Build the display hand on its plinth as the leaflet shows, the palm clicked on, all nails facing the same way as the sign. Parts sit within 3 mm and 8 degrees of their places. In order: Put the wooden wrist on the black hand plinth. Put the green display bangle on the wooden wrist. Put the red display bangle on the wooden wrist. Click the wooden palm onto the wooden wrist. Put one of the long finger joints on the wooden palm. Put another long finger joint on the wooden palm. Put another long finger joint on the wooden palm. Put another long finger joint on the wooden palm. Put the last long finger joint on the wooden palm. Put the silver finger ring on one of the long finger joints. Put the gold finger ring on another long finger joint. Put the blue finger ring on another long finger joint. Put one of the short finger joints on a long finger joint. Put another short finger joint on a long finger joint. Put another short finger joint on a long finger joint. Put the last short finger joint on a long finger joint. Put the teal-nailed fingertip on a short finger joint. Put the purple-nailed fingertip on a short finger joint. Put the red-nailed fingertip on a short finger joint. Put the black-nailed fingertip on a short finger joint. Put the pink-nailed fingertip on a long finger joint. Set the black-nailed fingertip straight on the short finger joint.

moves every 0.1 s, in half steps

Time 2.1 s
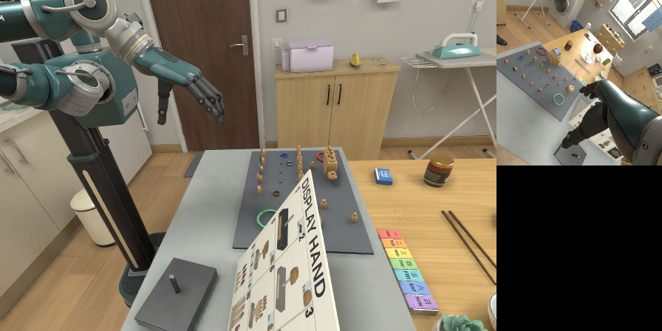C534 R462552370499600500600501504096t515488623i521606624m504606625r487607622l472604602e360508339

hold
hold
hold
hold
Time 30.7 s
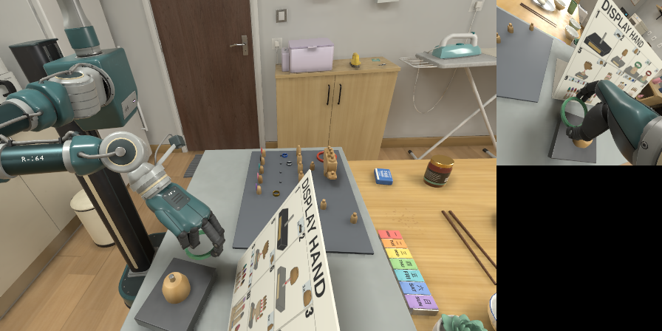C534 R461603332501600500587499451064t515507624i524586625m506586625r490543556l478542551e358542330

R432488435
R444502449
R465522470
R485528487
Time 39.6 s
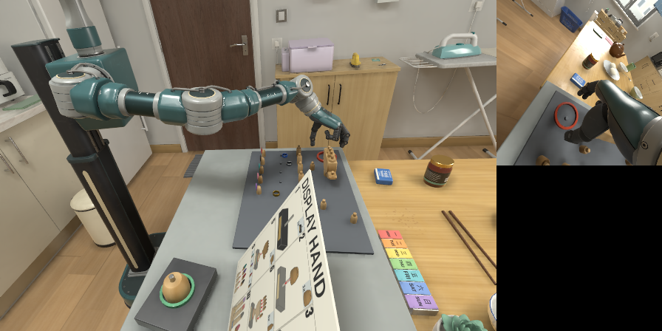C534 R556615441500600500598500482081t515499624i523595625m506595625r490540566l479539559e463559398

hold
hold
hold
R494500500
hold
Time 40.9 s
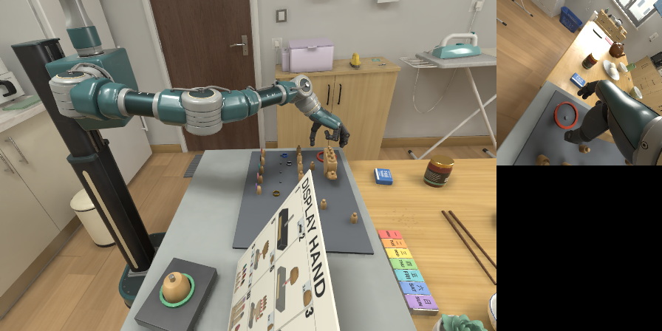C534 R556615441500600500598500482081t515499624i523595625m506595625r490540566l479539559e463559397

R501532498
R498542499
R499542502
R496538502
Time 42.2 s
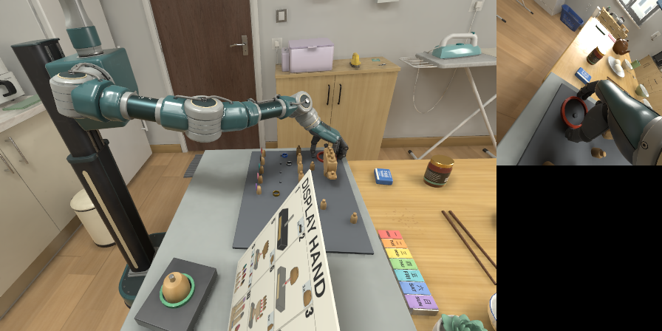C534 R556627440500600500598500482073t515503624i523590625m507593625r490540566l479539559e462565400

Rt500507500i500495500m500495500
Ri500495500m500495500
Rt500507500i500495500m500495500
Rt500502500i500501500m500495500
Ri500501500m500495500
Rm500495500
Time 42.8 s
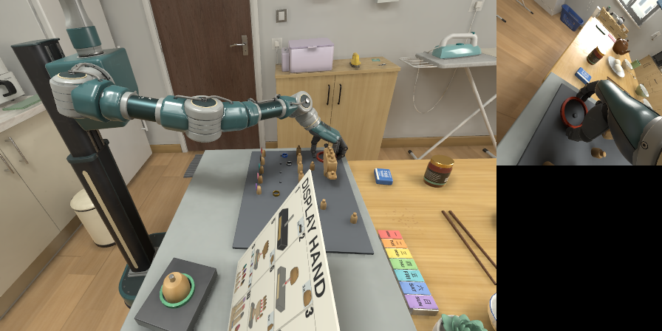C534 R556627440500600500598500482066t515505624i523588625m507586625r490540566l479539559e462565400

Rm500495500
hold
Rt500505501i500499500m500499500
Rt500510501i500496500m500497500r500500498l500500499
Rt500515500i500494500m500495499r500500497l500500497
Rm500494499
Rr500500497l501500497
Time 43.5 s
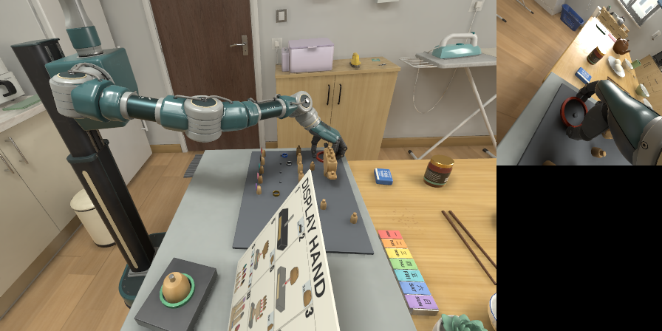C534 R556627441500600500598500482064t515507624i524586625m507586625r490540564l479539557e462565400

Rr500500497
Rt501513499l501501498
Rr500500497l500500498
hold
R499492502r500501497l500500498
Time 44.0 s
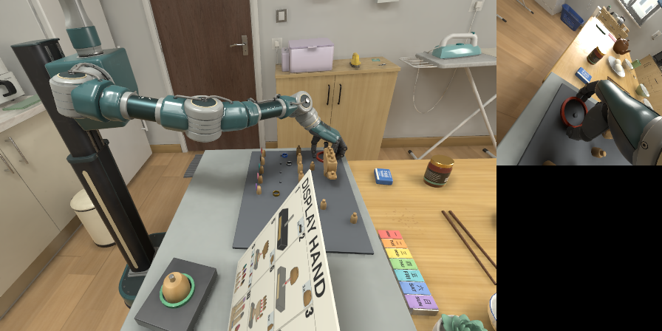C534 R556627441500600500598500482063t515507624i524586625m507586625r491540559l479539554e462565400

R499474502
R499446502
R496422502i499494500r499501498l500501499
R493404499500502500500e505450485
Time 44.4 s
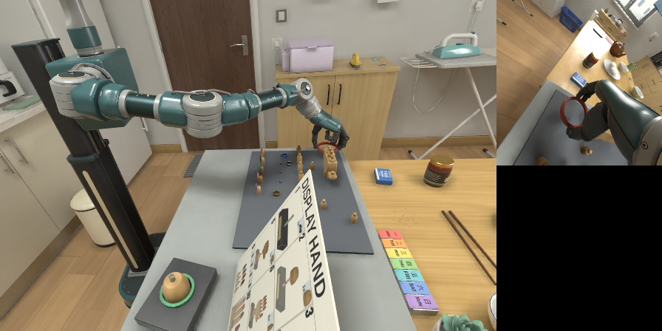C534 R556615441500600500598500482063t515508624i524586625m507586625r490541557l479540552e462561398

R488396492500506500500
R479396482500506500500t502513500r500502499l500501499
R466406466500506500500
R454424449499506502500
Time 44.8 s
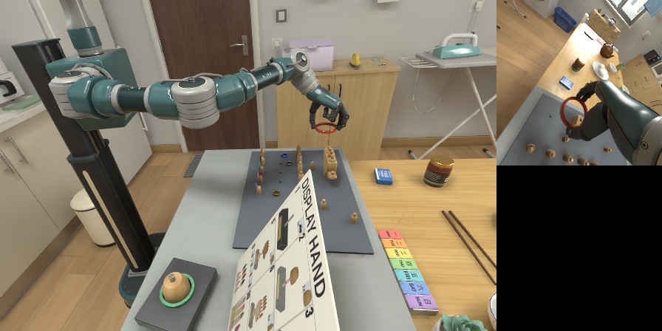C534 R551594435501600500597499478063t516508624i523586625m507586625r490543556l478542551e462550389

R442444436500506503500
R433466428502506501500e465484409
R428486421502506501500
R428500421499506502500t500513499
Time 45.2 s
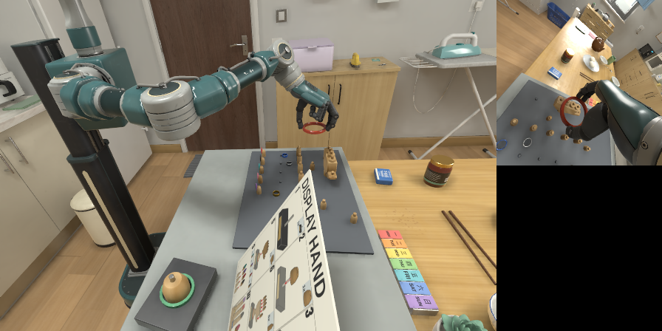C534 R539587421501600501597499474063t516508624i523586625m507586625r490543556l478542551e453547370

R428508421499506502500
R428510421500506503500
R426512420500508503500
R426512420
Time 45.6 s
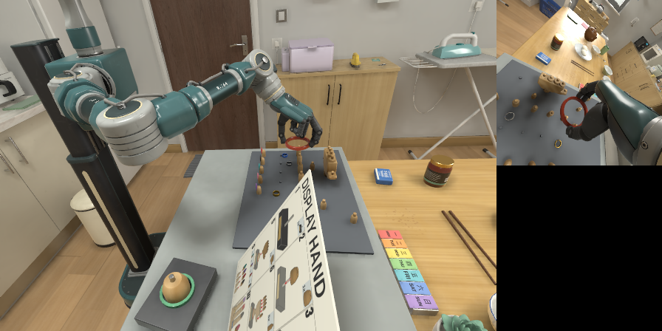C534 R521589401500600500595500468063t516508624i523586625m507586625r490543556l478542551e440549353

R426510420499506502500e424498432
R428510421500506503500e419496441
R428508421502506501500
R428510421500506500500
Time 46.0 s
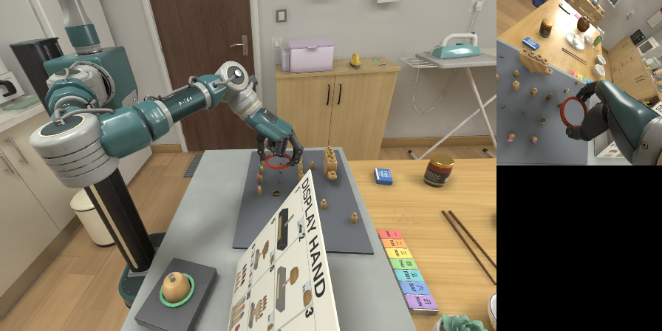C534 R505592384500600500593500464063t516508624i523586625m507586625r490543556l478542551e422548339

R426512420499508502500t499512500
R428508421
R428510421502506501500
R428510421500506500500
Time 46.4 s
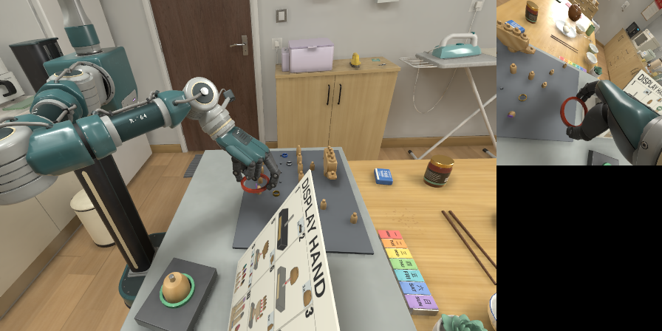C534 R490594366500600501591500460063t514508625i523586625m507586625r490543556l478542551e401547330

R428508421499506502500e397494482
R428508421499506502500e397492487
R428508421502506501500e397490493
R428508421502506501500e398488502
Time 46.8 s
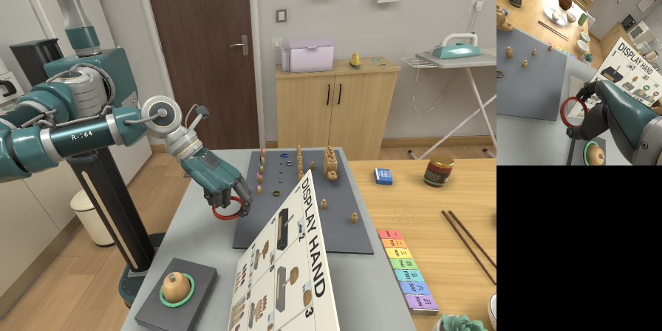C534 R474596349499600501590501456063t514508625i523586625m507586625r490543556l478542551e378545327

R426508420500508500500e400490509
R426510420499508502500
R428510421499506502500
R429512423500504500500t501513499
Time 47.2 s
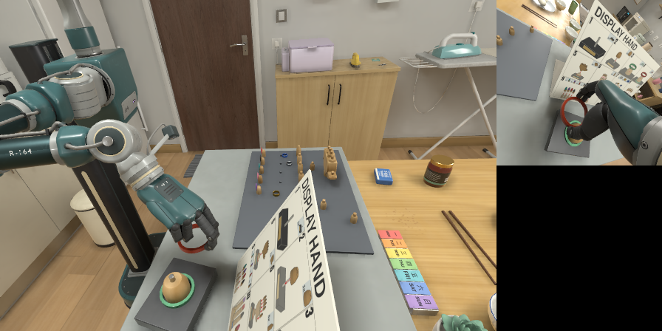C534 R459598331499600500587501451063t514508625i523586625m507586625r490543556l478542551e358543330

R429516426500504500500
R445524442e446496519
R468536467e472502510
R488534487e493506502
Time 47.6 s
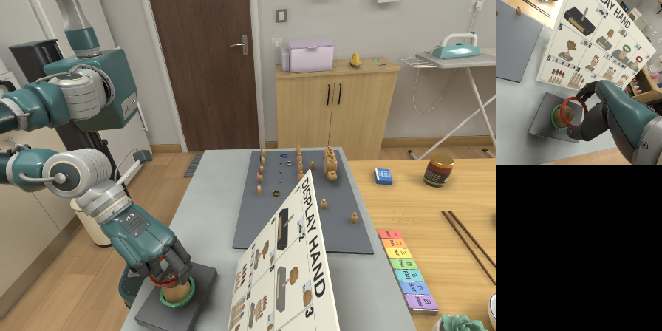C534 R449605321499600501587501450063t515508624i523586625m507586625r490543556l478542551e346541335

R497518497e501502498
hold
hold
hold
R499498502
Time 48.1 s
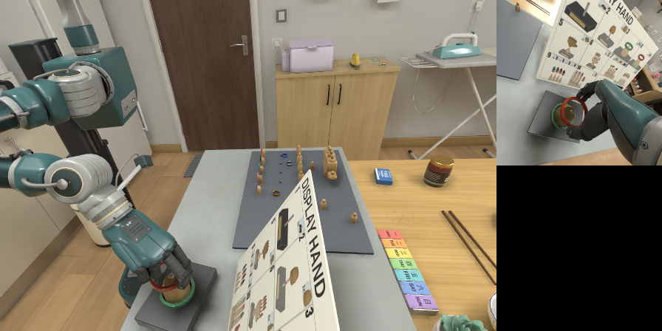C534 R449606320499600501587501450063t515508624i523586625m507586625r490543556l478542551e346542334

Rt502512499
hold
hold
hold
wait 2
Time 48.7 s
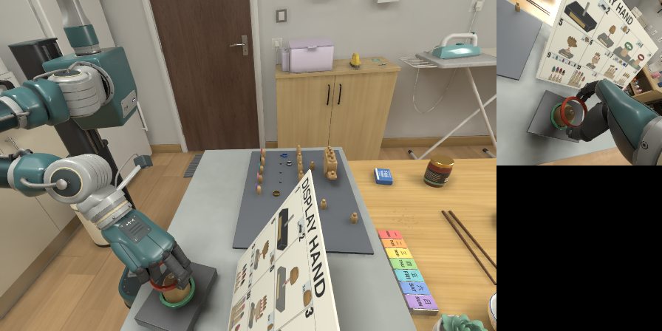C534 R449606320499600500587501450063t516508624i523586625m507586625r490543556l478542551e346542335

R503500503
hold
hold
R500498503
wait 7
Rt500512500m500495500
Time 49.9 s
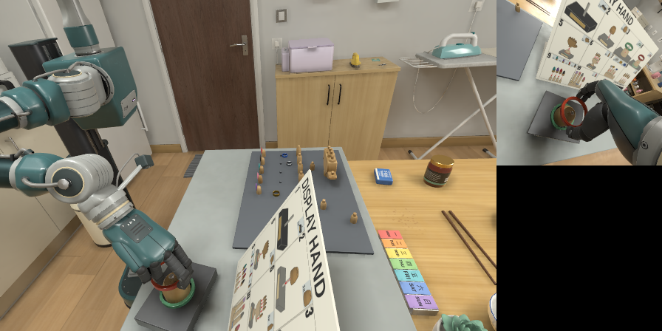C534 R449606320499600500587501450063t516508624i523586625m507586625r490543556l478542551e347542334

hold
hold
R499516504
R498534506501500498500
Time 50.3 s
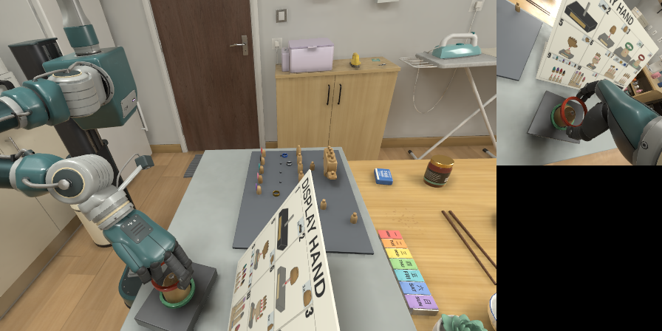C534 R449607320499600500587501450063t515508624i523586625m507586625r490543556l478542551e347542334

R499544504
R499546502
R500540503
R500530503
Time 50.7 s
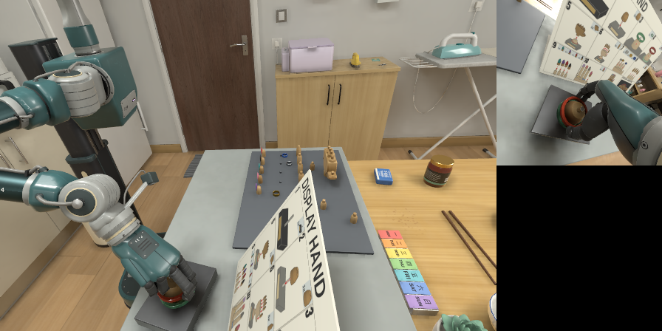C534 R449617321499600501587501450063t515508624i523586625m507586625r490543556l478542551e349542333

R500516503
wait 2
Rt500509500i500496500m500496500
Rt500503500i500499500m500499500
Rt500499500i500501500m500501500
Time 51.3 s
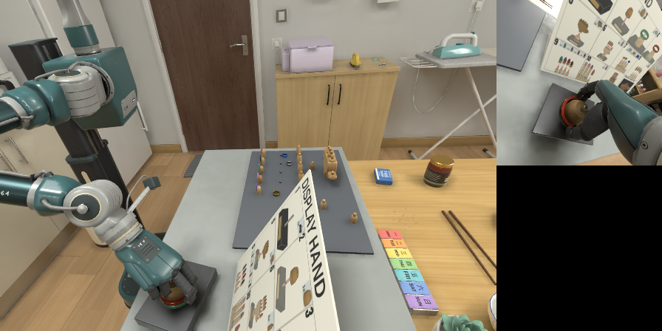C534 R449619321500600501587501450066t515506624i524588625m507587625r490543556l478542551e350542333

Rt500499500i500501500m500501500
Rt500498500i500502500m500502500
Rt500498500i500503500m500503500
Rt500494500i500505500m500506500r500499501l500499501
R499498502t500493500i500506500m500507500r500499502
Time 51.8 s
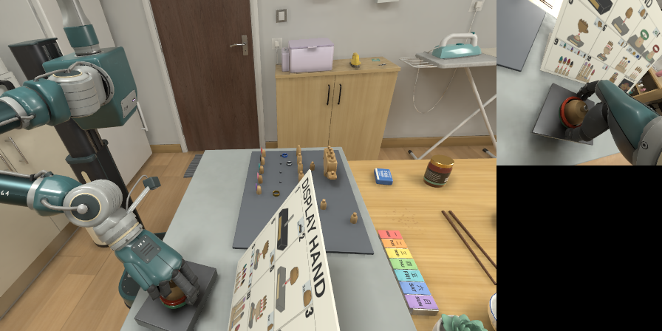C534 R449619321500600501587501450074t515502624i524592625m507592626r490543556l478541551e350542333

Rr500498506l501498505
Rr500499504l501499504
Rr500499507
R500498503r500499505l500500502
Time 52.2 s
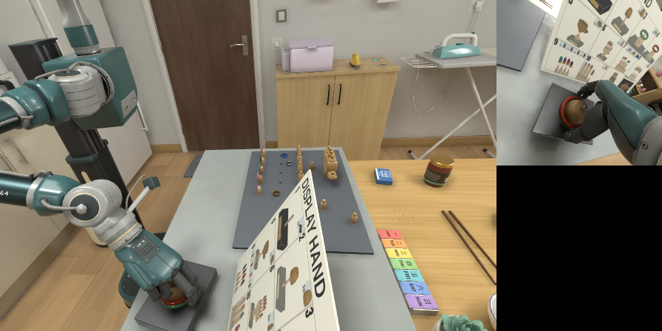C534 R449619321500600501587501450082t515498624i524595625m507595625r490541562l479540555e349542333

hold
R500498503l500500502
Rr500500501
R500496503l500500502
hold
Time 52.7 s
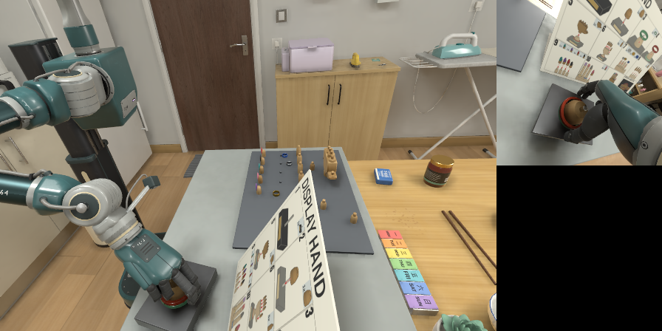C534 R449618321500600501587501450082t515498624i524595625m507595625r490540566l478540558e349542333

hold
Rl501500501
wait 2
R499476502t500506500i500494500m500495500e492504503
R502450504t500511500i500489500m500489500
R509432514t500512500i500488500m500488500
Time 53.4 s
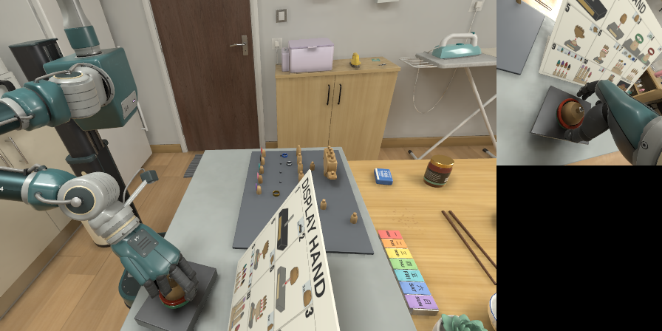C534 R449613321500600501587501450071t515503624i524589625m507590626r490540566l479539559e348542334

R525426527t500512500i500488500m500488500
R550446549500496500500t500501500i500499500m500499500
R573474569500492500500t500505500i500497500m500497499r500500499l500500499
R583490578500490500500t499500500i500498500m500497500r499500500l500499500
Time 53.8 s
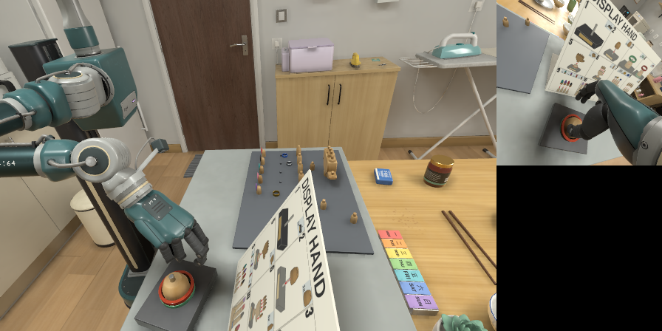C534 R459602330500600501588501453055t515511624i524581625m507582625r490540566l479539559e356542331

R583492578500490500500t500504500i500495500m500495500r499500500
R582490576500490500500t500504500m500496500r500500501l500500501
R581490578500490500500t501505500m500499500r501500500
R579490579498490499500t500501500m500499500
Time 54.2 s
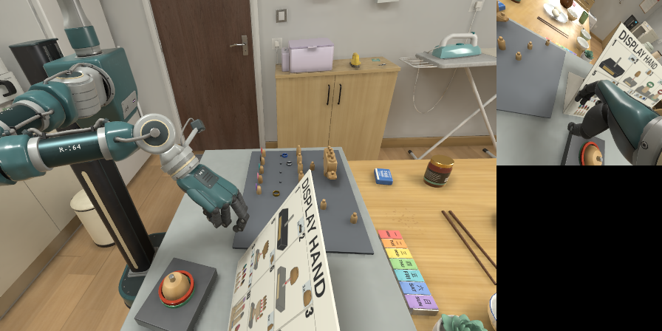C534 R477600346499600501591501459045t515516624i524577625m507577625r490540566l479539560e377545328

R579492579498490499500t500502500i500498500m500498500
R581492578498490499500t499500500i500499500m500499500
R581492578500490500500t500501500
R578490578501490498500i500501500e597508523
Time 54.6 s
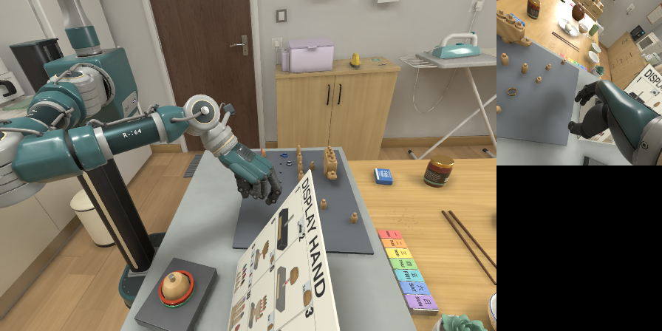C534 R495599363499600501594501466043t515517625i524576626m507576625r491540566l479539560e400549330

R578490578500490497500e593504530
R578488578498490499500e596502539
R578490578498490499500
R579490577498490499500
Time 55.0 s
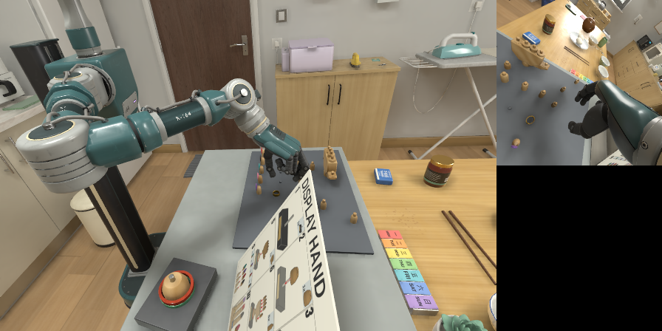C534 R513597379499600500596501474043t515518625i524576626m507576625r491540566l479539560e421549338

R579492577498490499500
R578492578500490497500
R576490577501490498500
R576490577500490500500e570498572
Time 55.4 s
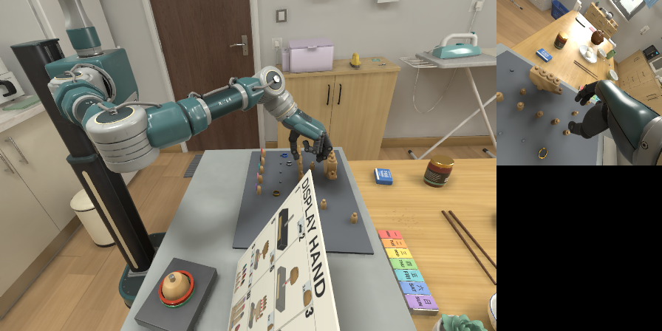C534 R531596395499600500598501481043t515518625i524576626m507576625r491540566l479539560e439550351

R578492578498490499500e569494579
R576496577500492497500e563498583
R570500569500494497500e555502583
R547518546
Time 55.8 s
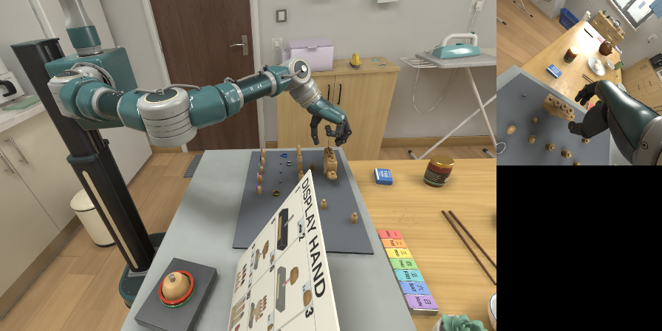C534 R548595411499600500599501487043t515518625i524576626m507576625r491540566l479539560e453549369

R524534524
R508522507
R499510502
R497500503
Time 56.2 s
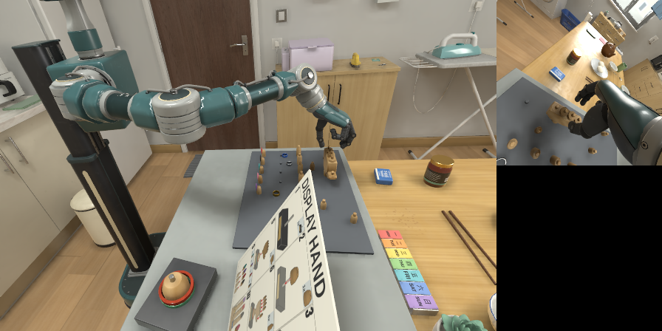C534 R551600414500600500599500488043t515518625i524576626m507576625r491540566l479539560e455551374

hold
hold
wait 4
R496498502
R494498500
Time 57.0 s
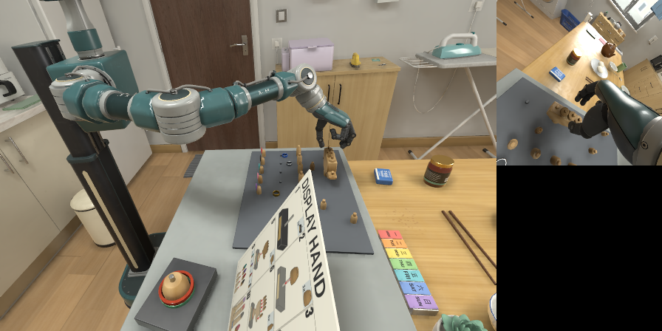C534 R551600415500600500599500488043t515518625i524576626m507576625r491540566l479539560e455551374

hold
hold
hold
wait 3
R497516503
